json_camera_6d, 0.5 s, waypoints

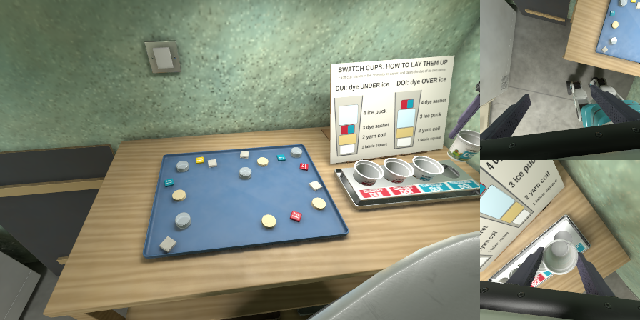R 600 -53 557, -1 73 68, 75 46 -48, 69. L -373 30 64, 0 73 68, 88 -32 34, 128. Base. Head -28 43. Camera 492, 0 -73 -68
{"right": {"position": [0.600, -0.053, 0.557], "rotation": [0.666, -0.503, 0.550, 0.746, 0.458, -0.484], "gripper": 0.069}, "left": {"position": [-0.373, 0.030, 0.064], "rotation": [-0.471, -0.603, 0.643, 0.882, -0.323, 0.343], "gripper": 0.128}, "base": [0.000, 0.000, 0.000], "head": [-0.489, 0.751]}

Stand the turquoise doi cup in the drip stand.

{"right": {"position": [0.609, -0.046, 0.566], "rotation": [0.667, -0.509, 0.544, 0.745, 0.453, -0.489], "gripper": 0.069}, "left": {"position": [-0.374, 0.030, 0.064], "rotation": [-0.471, -0.603, 0.644, 0.882, -0.322, 0.344], "gripper": 0.128}, "base": [0.000, 0.000, 0.000], "head": [-0.488, 0.751]}
